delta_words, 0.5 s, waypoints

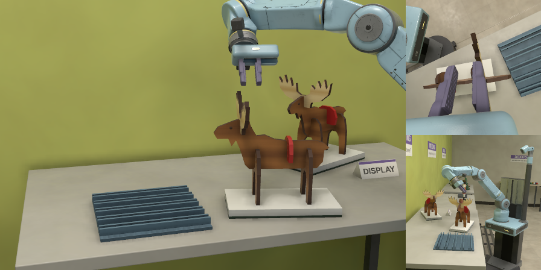R 95 166 1186, 2 71 -70, -100 0 -2, 22. Base. Camera 478, 0 24 97, 100 0 0

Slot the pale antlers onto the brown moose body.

R right 22 up 35 away 7 tipaway 0 B500500500
